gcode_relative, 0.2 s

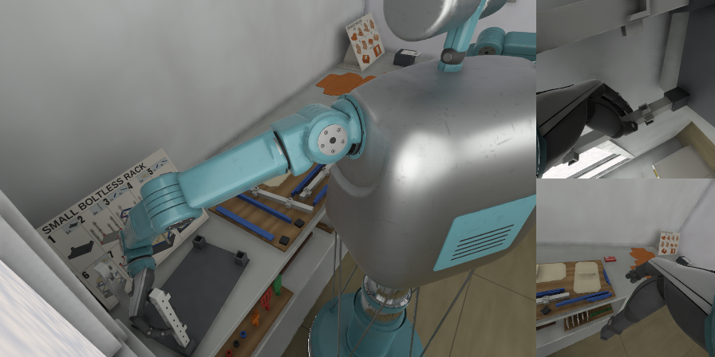R 411 -301 354, 8 39 -92, 99 -15 2, 96, tips 15 -12 123, 21 106 124, 4 106 125. L -22 619 133, -60 -66 -45, 74 -68 2, 15, tips 15 -31 125, 21 -61 126, 4 -61 125. Base. Camera -396 449 835, 74 -17 -65, -28 -96 -6

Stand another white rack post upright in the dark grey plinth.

T2 G91 G1 X0.2 Y-0.8 Z-0.5 A0.0 B0.0 C0.0 S0.4
